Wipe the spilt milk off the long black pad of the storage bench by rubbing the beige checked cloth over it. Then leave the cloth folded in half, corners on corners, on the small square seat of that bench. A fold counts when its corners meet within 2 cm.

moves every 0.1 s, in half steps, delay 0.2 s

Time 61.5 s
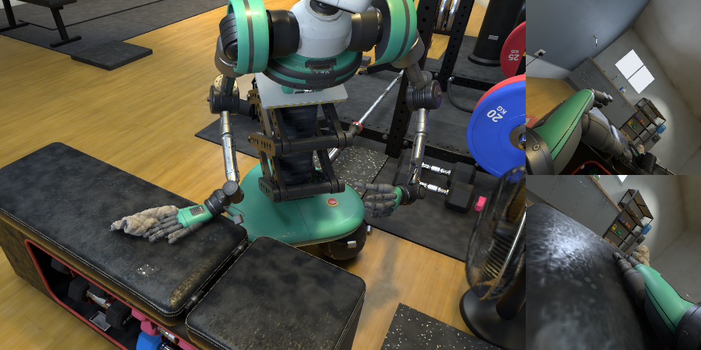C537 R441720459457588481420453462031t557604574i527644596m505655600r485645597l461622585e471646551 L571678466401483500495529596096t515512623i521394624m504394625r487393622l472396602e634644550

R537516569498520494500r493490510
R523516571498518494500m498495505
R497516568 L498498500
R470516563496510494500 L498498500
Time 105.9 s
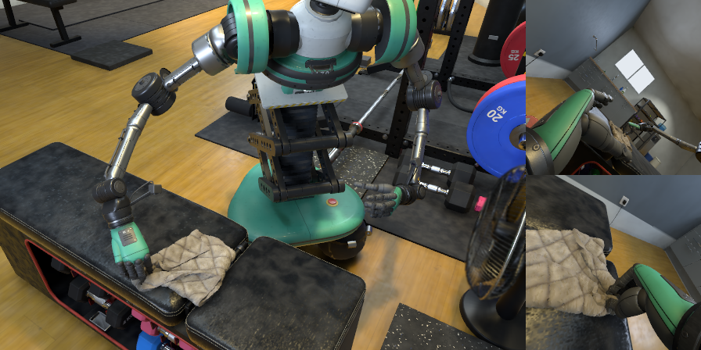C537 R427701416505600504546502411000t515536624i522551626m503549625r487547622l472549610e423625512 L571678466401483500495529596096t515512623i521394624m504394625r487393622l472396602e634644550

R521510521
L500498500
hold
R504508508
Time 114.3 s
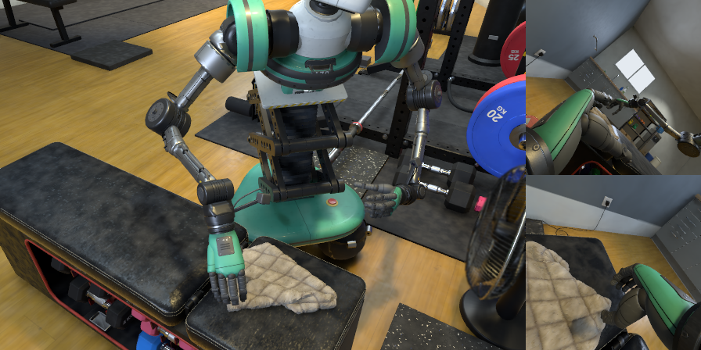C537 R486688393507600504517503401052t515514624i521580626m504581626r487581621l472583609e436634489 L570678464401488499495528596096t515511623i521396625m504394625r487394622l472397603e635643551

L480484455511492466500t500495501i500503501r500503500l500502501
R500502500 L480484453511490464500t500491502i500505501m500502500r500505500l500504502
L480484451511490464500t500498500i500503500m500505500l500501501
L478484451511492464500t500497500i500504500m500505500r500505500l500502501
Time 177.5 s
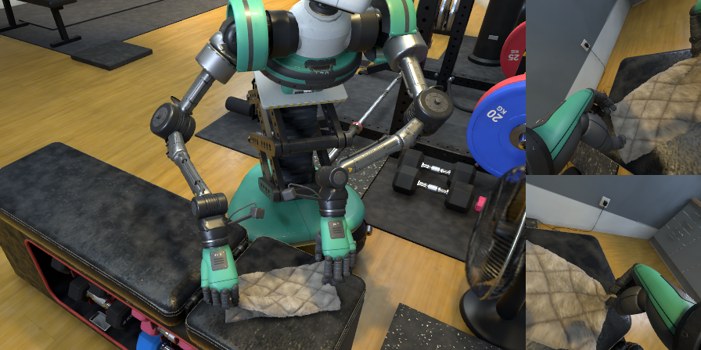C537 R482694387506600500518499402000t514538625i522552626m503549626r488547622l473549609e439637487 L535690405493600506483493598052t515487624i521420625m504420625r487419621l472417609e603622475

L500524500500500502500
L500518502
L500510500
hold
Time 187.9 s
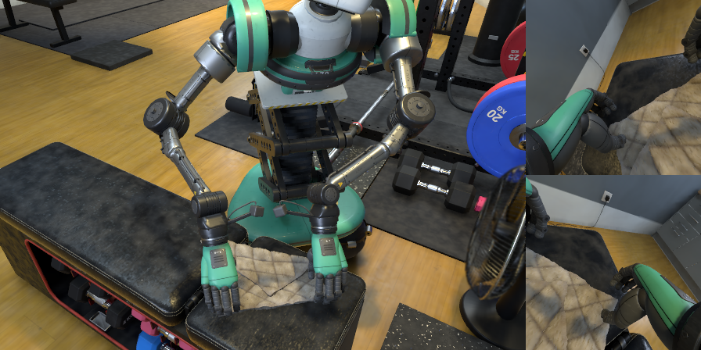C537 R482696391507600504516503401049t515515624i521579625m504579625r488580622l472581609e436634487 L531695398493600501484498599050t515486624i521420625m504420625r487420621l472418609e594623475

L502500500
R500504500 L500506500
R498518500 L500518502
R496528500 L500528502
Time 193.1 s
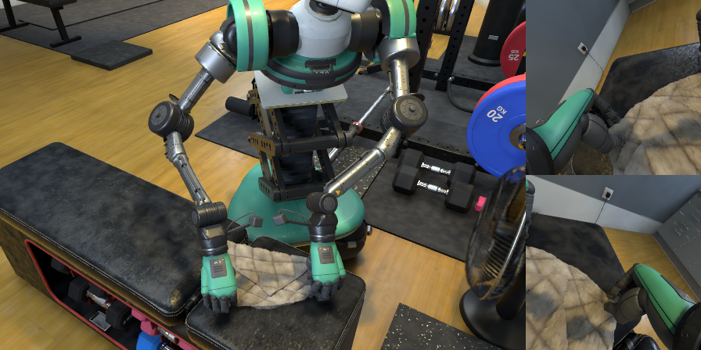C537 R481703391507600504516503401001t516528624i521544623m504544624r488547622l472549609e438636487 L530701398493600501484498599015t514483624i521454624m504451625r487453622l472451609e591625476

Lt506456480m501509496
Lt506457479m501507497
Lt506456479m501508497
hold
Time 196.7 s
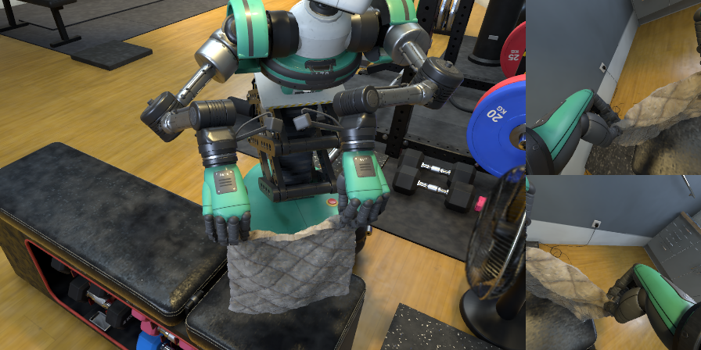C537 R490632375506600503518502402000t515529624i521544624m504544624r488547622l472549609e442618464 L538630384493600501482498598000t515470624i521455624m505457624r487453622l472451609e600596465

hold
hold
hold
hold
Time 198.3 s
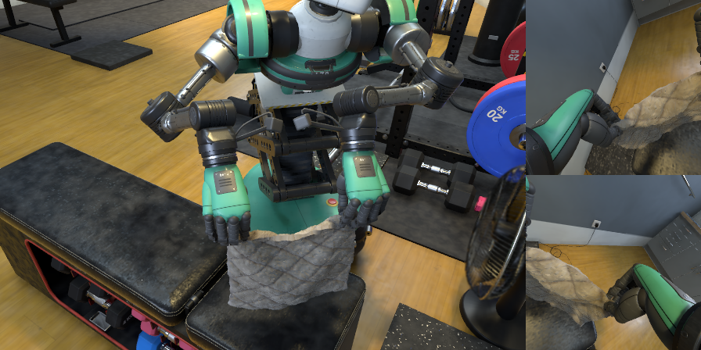C537 R490632375506600503518502402000t515529624i521544624m504544624r488547622l472549609e442618464 L538631384493600501482498598000t515470624i521455624m505457624r487453622l472451609e600596465

hold
hold
hold
hold
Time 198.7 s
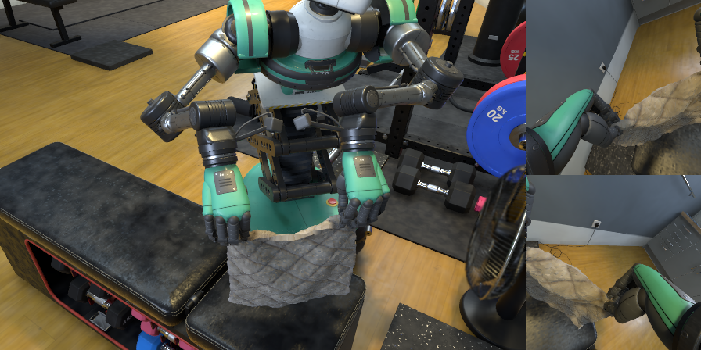C537 R490632375506600503518502402000t515529624i521544624m504544624r488547622l472549609e442618464 L538631384493600501482498598000t515470624i521455624m505457624r487453622l472451609e600596465

hold
hold
hold
hold
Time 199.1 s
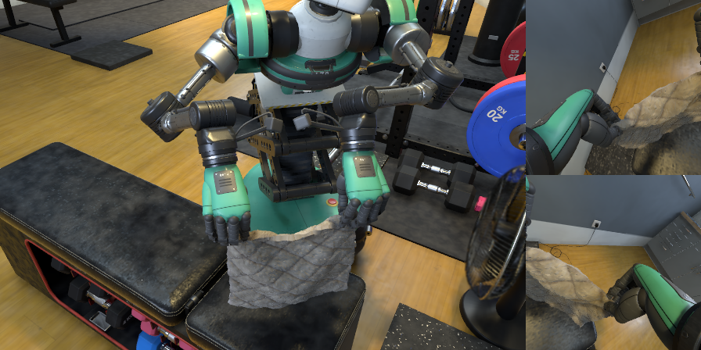C537 R490632375506600503518502402000t515529624i521544624m504544624r488547622l472549609e442618464 L538631384493600501482498598000t515470624i521455624m505457624r487453622l472451609e600596465

hold
hold
hold
hold
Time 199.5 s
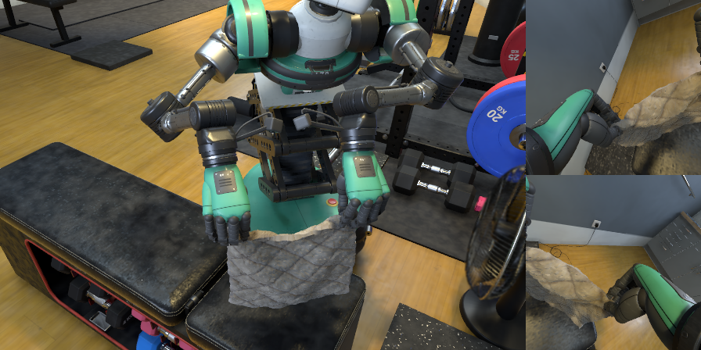C537 R490632375506600503518502402000t515529624i521544624m504544624r488547622l472549609e442618464 L538631384493600501482498598000t515470624i521455624m505457624r487453622l472451609e600596465

hold
hold
hold
hold
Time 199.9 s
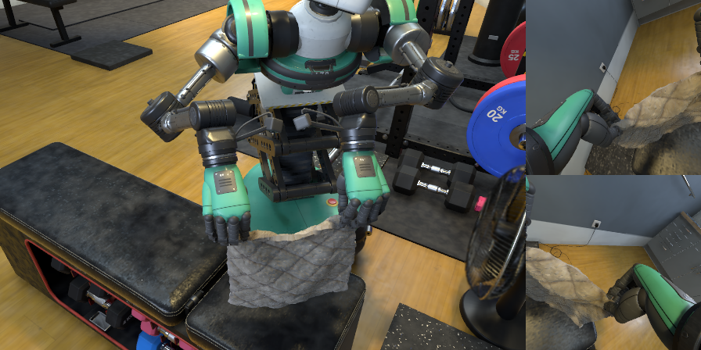C537 R490632375506600503518502402000t515529624i521544624m504544624r488547622l472549609e442618464 L538631384493600501482498598000t515470624i521455624m505457624r487453622l472451609e600596465

hold
R504510488 L504512490
R507524476 L507526476e492494498
R511536464 L511538466e488484496
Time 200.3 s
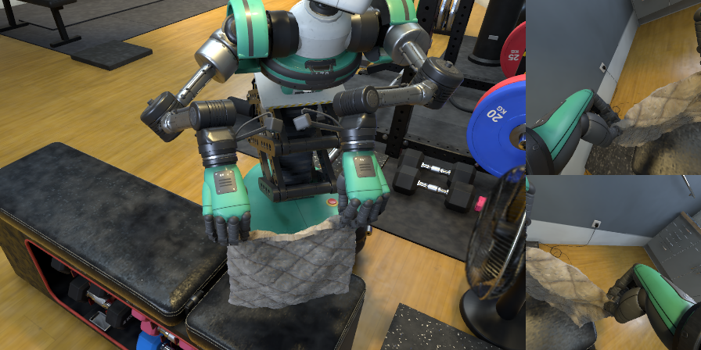C537 R490633375506600503518502402000t515529624i521544624m504544624r488547622l472549609e443618463 L538631384493600501482498598000t515470624i521455624m505457624r487454622l472451609e600596465

R512542459 L512540459498498502500e482490499
R513544463500498500500 L513546465e480506501
R509548478 L509550478e484516501
R500538510 L502540510500500500500
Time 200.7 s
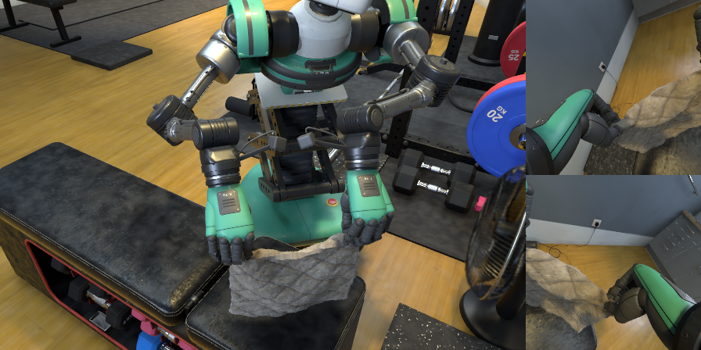C537 R492641367506600504518503402000t515529624i521544624m504544624r488547622l472549609e448619460 L540639376493600501481498598000t515470624i521455624m505457624r487453622l472451609e596595465

R492526542 L494526542
R488514561 L490514560
R489514565 L489514565
R488520563 L488518563
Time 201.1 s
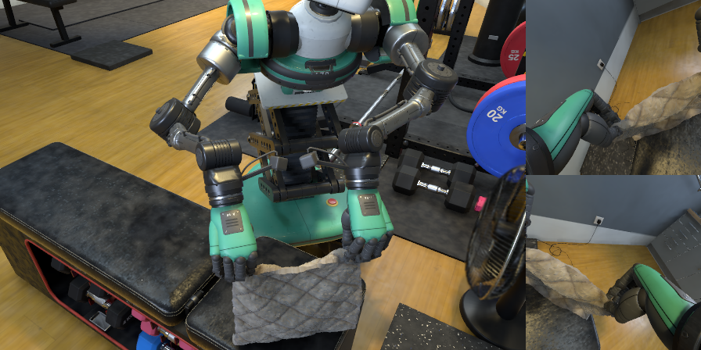C537 R491648373506600503519502402000t515529624i521544624m504544624r488547622l472549609e443623466 L540647382493600501481498598000t515470624i521455624m505457624r487454622l472451609e601599466

R488524563 L488524563
R488526563 L488526563e526514509
R488530561 L486530561
R488534559 L488534559
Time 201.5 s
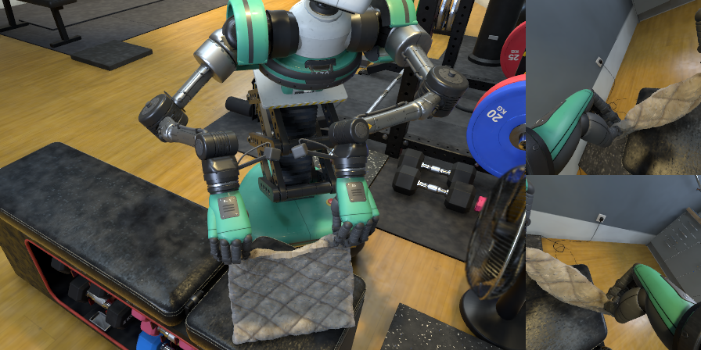C537 R489652384506600503519502402000t515529624i521544624m504544624r488547622l472549609e434624477 L538651393492600500481498598000t515470624i521455624m505457624r487454622l472451609e608604468

R490538558e462484548 L488538559
R490538556 L488538557
R490538556 L488536557
R488536555 L490538556e508518510
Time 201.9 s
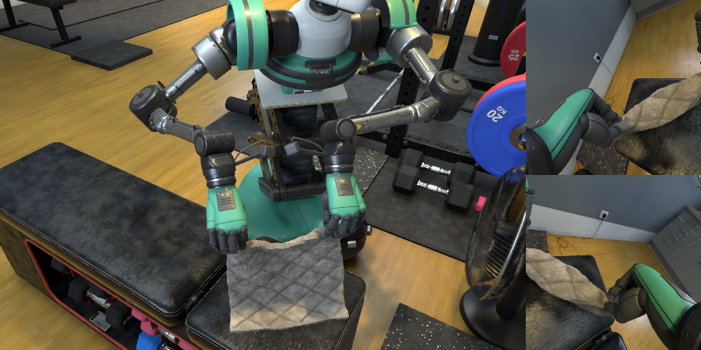C537 R487661398506600503519502402000t515529624i521544624m504544624r488547622l472549609e426621487 L535659407492600500481498598000t515470624i521455624m505457624r487453622l472451609e611608470

R490536554 L490536554e506516508
R490538552 L490538552
R490538552 L490538552
R490536552502500500500 L490538552
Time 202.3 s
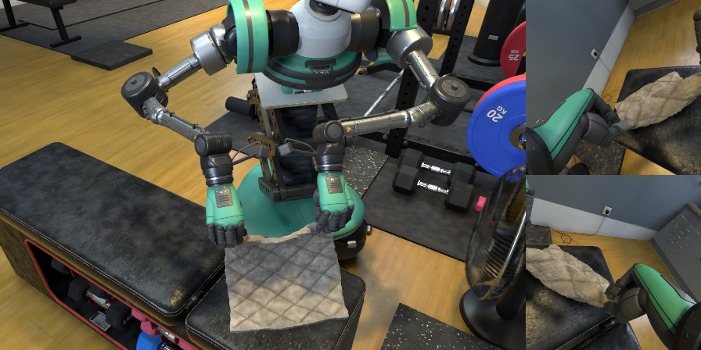C537 R485668409506600503519502402000t515529624i521544624m504544624r488547622l472549609e420616497 L533666418492600500481498598000t515470624i521455624m505457624r487453622l472451609e613613473

R490536550 L490536550
R492532542 L492530544502500498500
R493524534 L493522532e498508504
R495512520 L497512518e498502500
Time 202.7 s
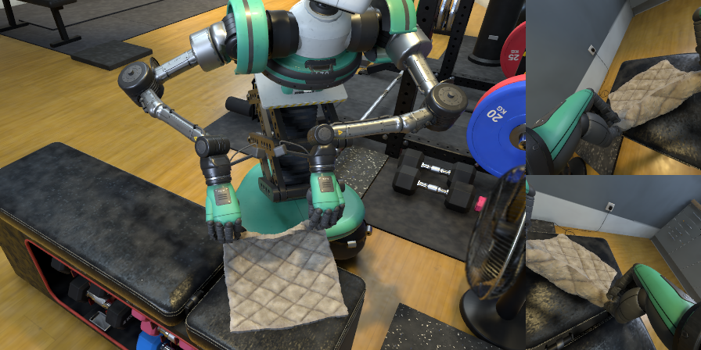C537 R482676420506600504519502402000t515529624i521544624m504544624r488547622l472549609e418614505 L531675429493600501481498598000t515470624i521455624m505457624r487453622l472451609e613618475

R498504506 L498504506
hold
hold
hold
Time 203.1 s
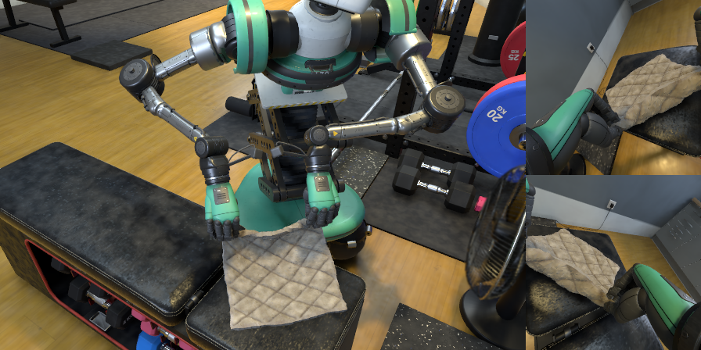C537 R482678423506600504519503402000t515529624i521544624m504544624r488547622l472549609e418614507 L530677432493600501481497598000t515470624i521455624m505457624r487453622l472451609e613618475

hold
hold
hold
hold
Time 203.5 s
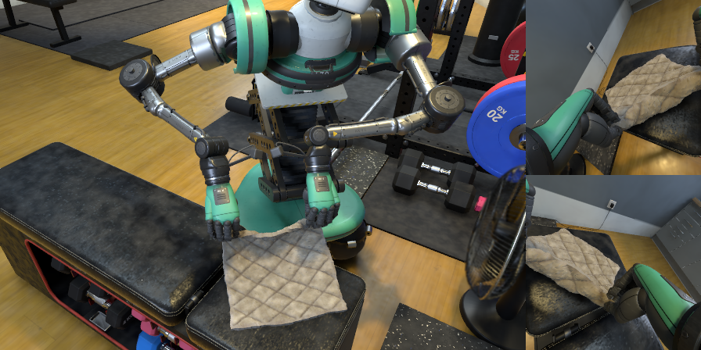C537 R482678423506600504519503402000t515529624i521544624m504544624r488547622l472549609e418614507 L530677432493600501481497598000t515470624i521455624m505457624r487453622l472451609e613618475

hold
R503500486494500500500 L505502484494500500500
R509504468490500498500 L509504466488500498500
R510508450484500497500 L512508451484500499500
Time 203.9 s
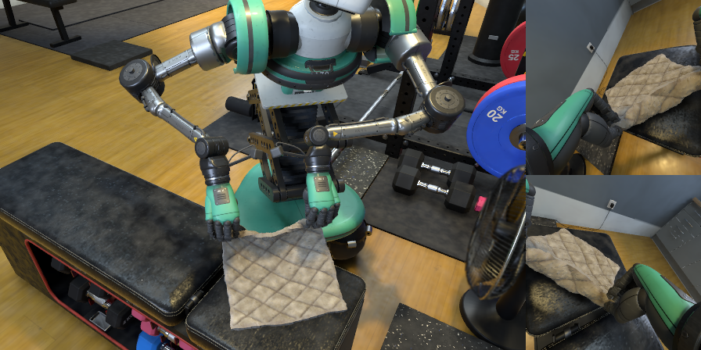C537 R482678422506600504519502402000t515529624i521544624m504544624r488547622l472549609e418615507 L530677431493600501481498598000t515470624i521455624m505457624r487454622l472451609e613618475

R512510439480500495500 L512510441482500497500e494494496
R512514439478500495500 L514514439480500497500e492496494
R512518439478500497500 L512516439478500497500e490500496
R512524443478500497500 L512524443476500497500e486508501
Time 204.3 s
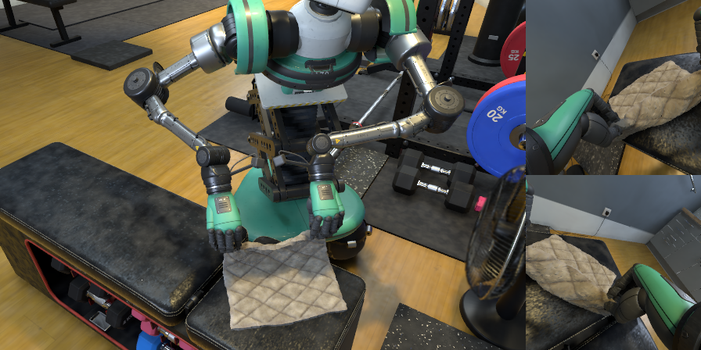C537 R484680411509599492519490402000t515529624i521545624m504544624r488547622l472549609e423623504 L533679420495599489481510598000t515470624i521455624m505457624r487454622l472451609e612618475

R512526445476500495500 L510528448474500495500e482512503
R508530452474502495500 L510532454476500495500e480516503
R506530458474502495500 L508532460478500495500e480518503
R507528466480500495500 L507528466480500497500e480516503
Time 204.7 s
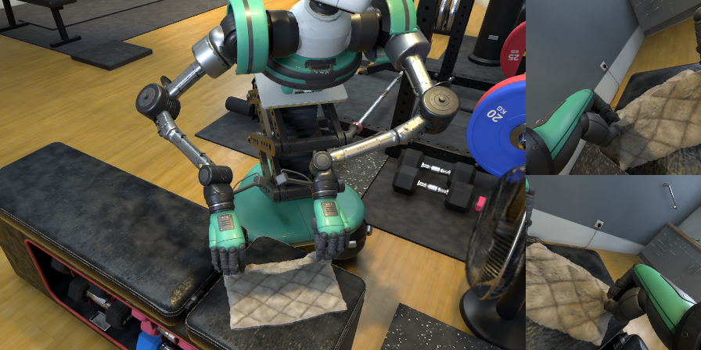C537 R487686397512596473518472406000t516530624i521545624m503545624r488547622l472549609e431634503 L536685406498595470482529594000t515469624i521454624m505456624r487454622l472451609e608620475

R505526472486500497500 L505526472484500499500e480514505
R503526474486500499500 L505526476488500498500e480512505
R503526476486500499500 L507526476488500498500
R503528480488500498500 L505526480488500498500
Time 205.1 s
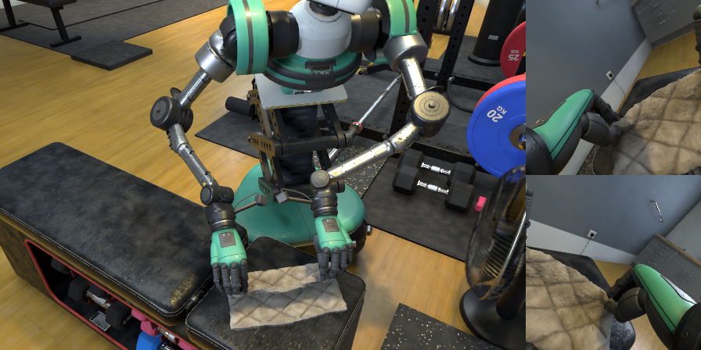C537 R488691391514592463517461410000t516530624i521546624m503545625r488547622l472549609e438641503 L537690400500592460483539590000t515468624i521454624m505456624r487454622l472451609e604623475

R503522482490502498500 L503522482490500498500
R502512488494502498500 L502514490494500498500m501510494
hold
hold
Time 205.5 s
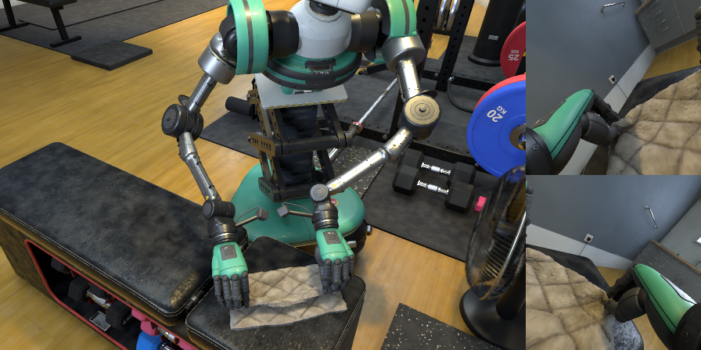C537 R489697386515588456516454413000t515531624i521546624m503545625r488547622l472549609e444646503 L538695395501588453484546587000t515468624i521453624m504456624r487454622l472451609e600626477

L500498500
hold
L500498500498500500500
R502496498494500498500 L500496498494500498500
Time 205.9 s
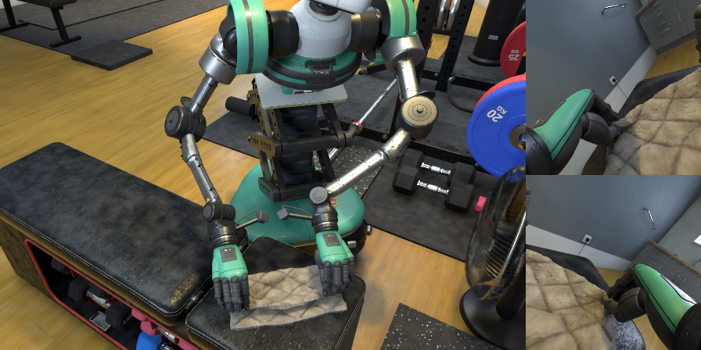C537 R489697386515588455516453413000t515531624i521546624m503545625r488547622l472549609e444646503 L538695395501588453484547587000t515468624i521453624m504456624r487454622l472451609e600626477

R502494496490500498500 L500496496492500498500
R500496496490500498500 L500494494490500498500
R500496494492500498500t505542479 L500494494492500498500t505459479i497523487m502509494r500499500
Rt503533487i498488494m501498497r499506500l499505501 Lt504469486i498513493m501501497r500493501l499494501
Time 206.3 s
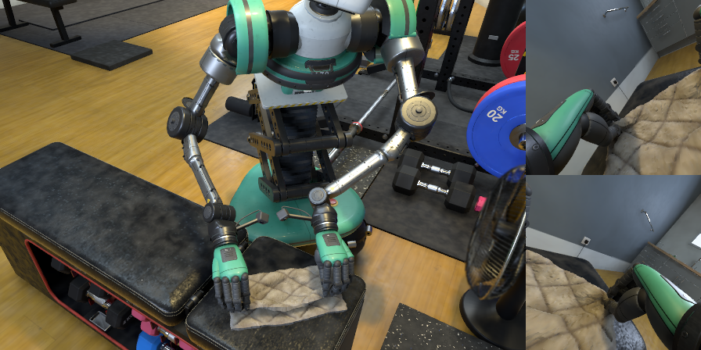C537 R489696385516586452516449415000t515531624i521546624m503545625r488547622l472549609e447647505 L538695394502586449484550585000t515468624i521453625m504456624r487454622l472451609e599626477

Rt501510497i500508500m500514500r499514501l498514501 Lt501491497i500492500m500484502r499487501l498487501
Rt499492501i500520502m499523501r499522500l500521500 Lt500509501i500480501m500477501r500476502l499480501
Rt499488501i499523500m501521501r500516500 Lt499513501i498477500m500480501r500484500l500484500
Rt499484501i499521499m501516500r501509499 Lt500517502i498480500m500484500r501491499l501490499
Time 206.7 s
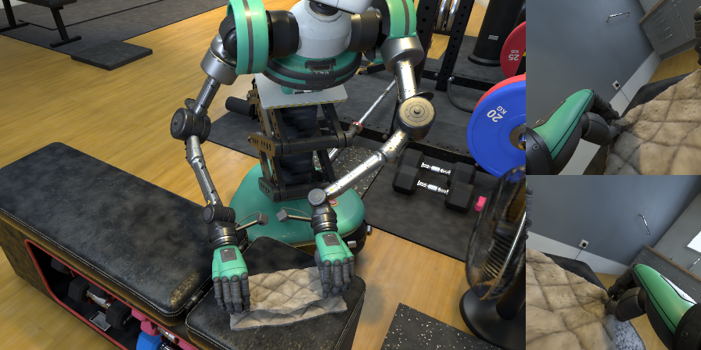C537 R489696385517585449516447417003t516534623i521552625m503553625r487556622l471558610e448648505 L538694393503585447484553583002t515465623i522448625m504447625r487445622l471443610e599626477

Rt500493500i500509499m501506499r501506499l501506499 Lt500507501i499491500m500493500r501495498l502493499
Rt500499500i500502500 Li500499500
R500496500i500498501m500499500r500503500
R500492500 L502494500t500499500
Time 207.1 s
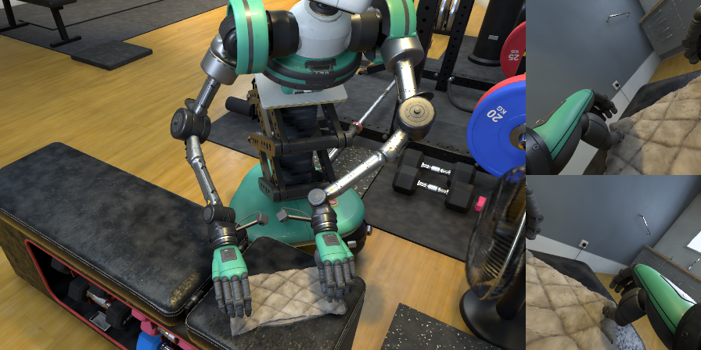C537 R489696385517585449516447417037t515521624i521573625m504572625r487570621l472572609e448648505 L538694393503585447484553583037t515479625i520427625m504428625r488430622l472428610e599626477

R500486500i500499500 L502486500
R500476502 L500474500
R500464502 L498464500e512482490
R500452502 L500452500e518476487
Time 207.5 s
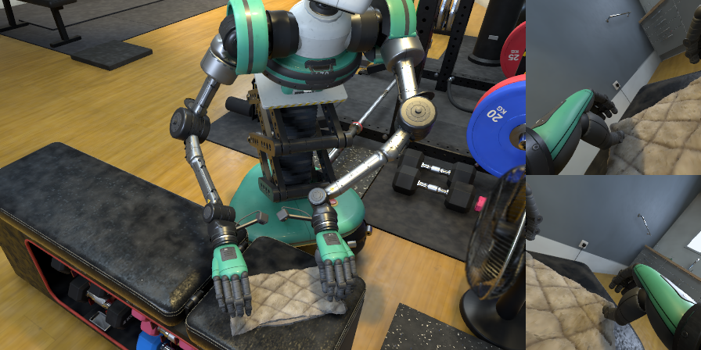C537 R489693385517585450515447416034t515522624i521571625m504571625r487572622l472574609e446647505 L538691393503585447484553583035t515478625i521429625m504428625r488428621l473426609e600625476

R500444500 L500444500e522474489
R500442502 L500442502e522476489
R500446502 L500446500e518478491
R500462502 L500462500e512484494
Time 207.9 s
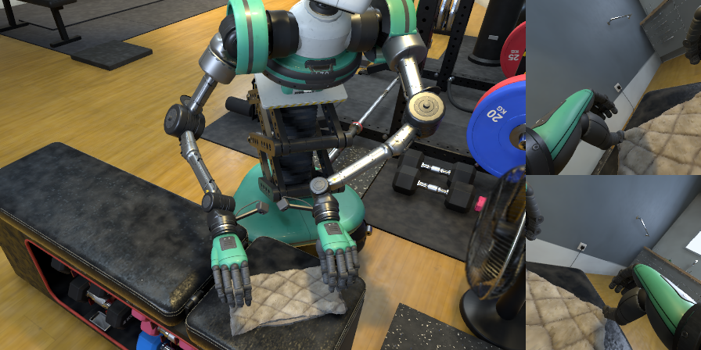C537 R489683384516585449515447417034t515522624i521571625m504571625r487572622l472574609e442644505 L538682393503585447484553583034t515478625i521429625m504428625r488428621l473426609e605620474

R500474500 L500474500
L500488502
hold
R500498500
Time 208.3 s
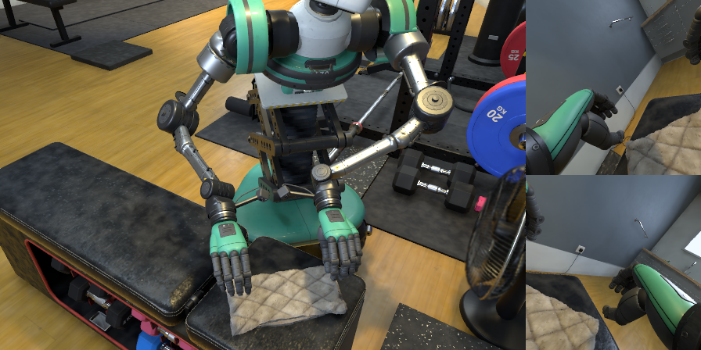C537 R489676385517585449515447416034t515522624i521571625m504571625r487572622l472574609e439642504 L538675394503585447484553583034t515478625i521429625m504428625r488428621l473426609e607618473

hold
hold
hold
R488490504t500499500i500502500m500502500r500501500l500502500 L506490510t500501499i500498500m500499500r500499500l500499500
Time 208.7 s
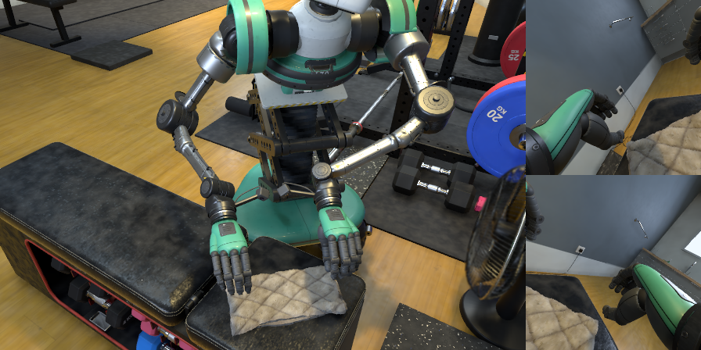C537 R489676385517585449515447417034t515522624i521571625m504571625r487572622l472574609e439642504 L538674394503585447484553583034t515478625i521429625m504428625r488428621l473426609e607618473

R474478511t500497500i500503500m500503500r500503500l500503500 L515478521t500502499m500498500r500498500l500498500
R459466520t500495500i500505500m500505500r500505500l500505500 L525464533t500504500i500495500m500495500r500496500l500495500
R449460526t500498500i500502500m500502500r500502500l500502500 L530456543t500503500i500498500m500497500r500497500l500497500
R443454528t500494500i500505500m500506500r500505500l500505500 L534450549t500506500i500494500m500494500r500494500l500494500e554476508
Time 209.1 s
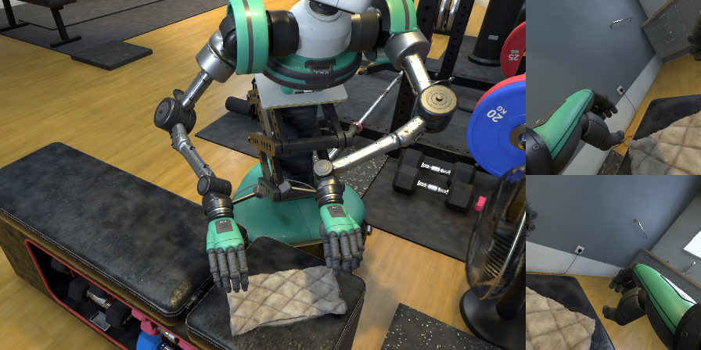C537 R484672387516585449515447417039t515520624i521574625m504574625r487575622l472577609e434638506 L541670398503585447484553583038t515480624i521426625m504426625r488426621l473424610e612616474

R441452528t500498500i500502500m500502500r500502500l500502500 L534450551t500503500i500498500m500498500r500498500l500498500e554472510
R443454528500498500500t500493500i500507500m500507500r500507500l501504500 L534450551t500507500i500493500m500493500r500493500l500494500e551476512
R447456526t501498500i500502500m500501500r500502500l500502500 L534454547t500502500i500498500m500498500r500498500l500498500e547480514
R459464522t501494500i500506500m500506500r500506500l501504500 L527462537t500506500i500494500m500494500r500494500l500495500e537484513
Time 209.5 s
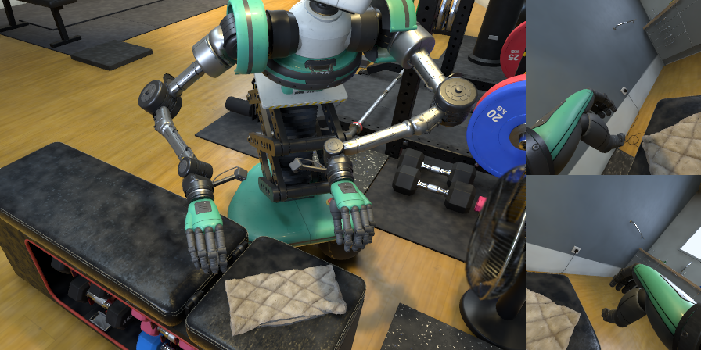C537 R473663392517584449515447417047t514516624i521578625m504578625r487578622l472580609e423625513 L547661407502585447484553583047t515484624i521422625m504422625r488422621l473419610e623611476

R473474515 L519472525e524488509
R484488507t500496500l500503500 L509486514e510494504
Rl500503500
hold
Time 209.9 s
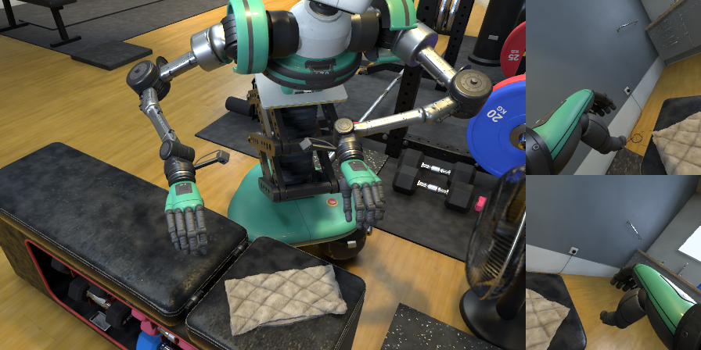C537 R465656396517584449516447417059t515510624i521584625m504584625r487585622l473585609e419617517 L552654414503585447484553583059t515490624i521416625m504416625r488416621l473414610e629609478

Rl500501500
hold
hold
hold
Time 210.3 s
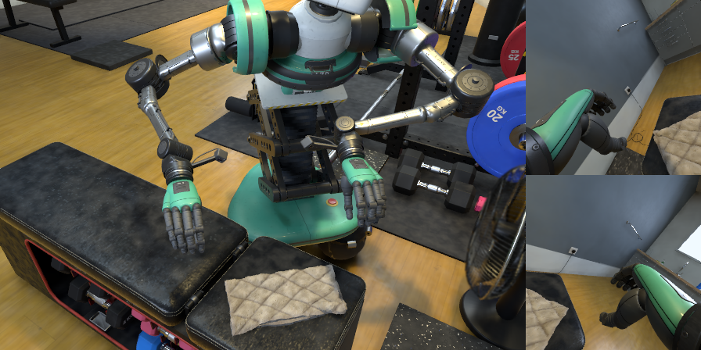C537 R465657396517584449516447417060t515509624i521584625m504584625r487585622l473587609e419617517 L552654414503585447484553583060t515491624i521416625m504415625r488415621l473414610e629609478

hold
L500500500498500500500
hold
hold
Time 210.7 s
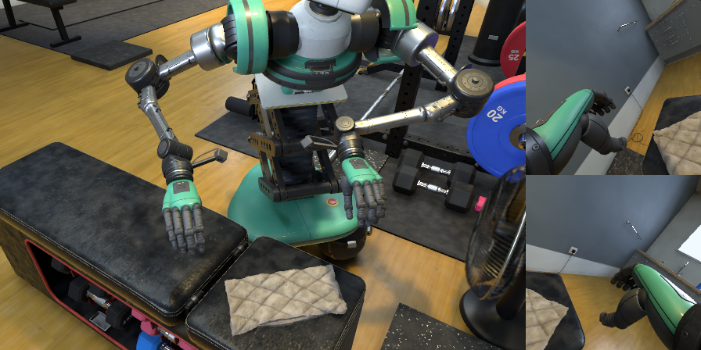C537 R465657396517585449516447417060t515509624i521584625m504584625r487585622l473587609e419617517 L552654414503584446484553583060t515491624i521416625m504415625r488415621l473414610e629609478

hold
hold
hold
hold
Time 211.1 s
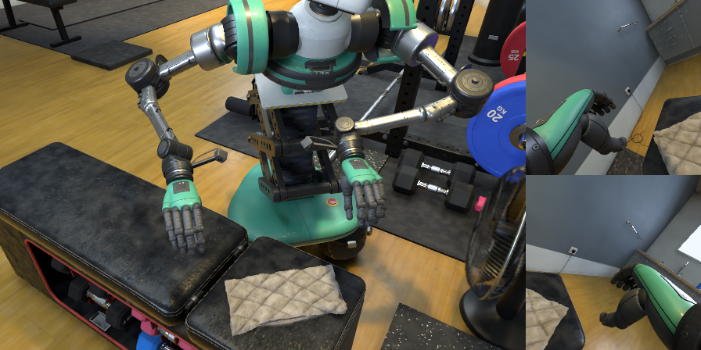C537 R465657396517585449516447417060t515509624i521584625m504584625r487585622l473587609e419617517 L552654414503584446484554583060t515491624i521416625m504415625r488415621l473414610e629609478

hold
hold
hold
